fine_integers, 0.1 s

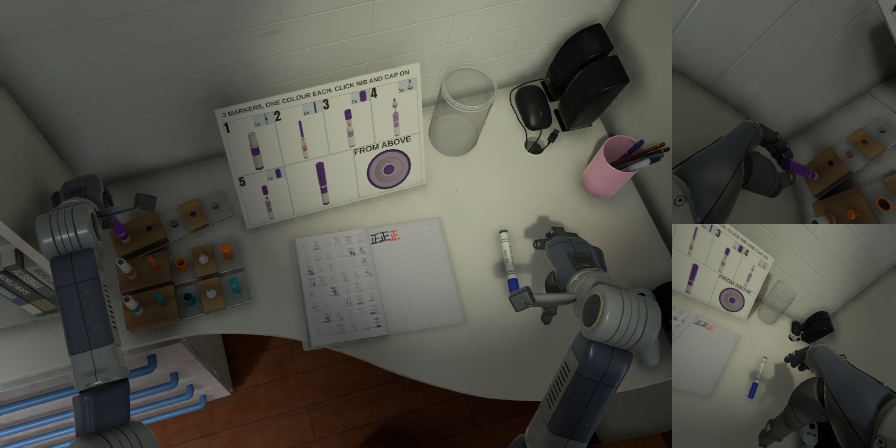R 458 -129 206, 0 0 -100, 100 0 0, 96, tips 15 -12 123, 21 106 124, 4 106 125, -13 107 122, -28 104 102. L 542 580 144, 2 2 -100, -90 -43 -3, 12, tips 16 -33 125, 24 -61 125, 6 -59 125, -10 -43 57, -21 -41 52. Base. Camera 137 178 1132, 39 1 -92, 7 -100 1
45765,-12944,20600,-22213,-22212,43,9600,1494,-1202,12307,2112,10563,12425,394,10631,12533,-1255,10666,12163,-2816,10434,10224,54180,57959,14382,-26370,16575,-66,1178,1569,-3277,12451,2396,-6051,12529,635,-5861,12486,-1040,-4265,5743,-2129,-4089,5233,0,0,0

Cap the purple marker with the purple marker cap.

45780,-12945,20588,-22212,-22212,40,9600,1492,-1200,12307,2112,10562,12425,393,10631,12533,-1256,10666,12164,-2816,10434,10224,54196,57953,14271,-26375,16567,-66,0,1680,-4185,12197,2303,-5572,12425,625,-5513,12336,-1023,-4249,5746,-2084,-4087,5230,3,3,1
